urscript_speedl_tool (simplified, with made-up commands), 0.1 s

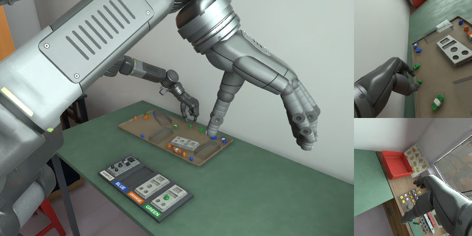R 100 189 332, 0 100 0, 99 0 -14, 96, tips 15 -12 123, 21 106 124, 4 106 125, -13 107 122, -28 104 102. L 45 615 1200, 5 100 -2, -89 5 45, 11, tips 15 -28 125, 15 -66 126, 6 -43 74, -10 -40 66, -22 -39 60. Base. Camera 661, -1 45 89, 100 3 0

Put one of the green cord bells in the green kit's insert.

right: speedl(in_tool([0.000, 0.000, 0.000, 0.00, 0.00, 0.00]), a=5)
right: rq_move(0)
right: set_thumb([0.000, 0.000, 0.000])
right: set_index([0.000, 0.000, 0.000])
right: set_middle([0.000, 0.000, 0.000])
right: set_ring([0.000, 0.000, 0.000])
right: set_little([0.000, 0.000, 0.000])
left: speedl(in_tool([0.001, 0.004, 0.027, 0.00, 0.00, 0.00]), a=5)
left: rq_move(226)
left: set_thumb([0.000, 0.000, 0.000])
left: set_index([0.000, 0.000, 0.000])
left: set_middle([0.000, 0.000, 0.000])
left: set_ring([0.000, 0.000, 0.000])
left: set_little([0.000, 0.000, 0.000])
set_base([0.000, 0.000, 0.00])
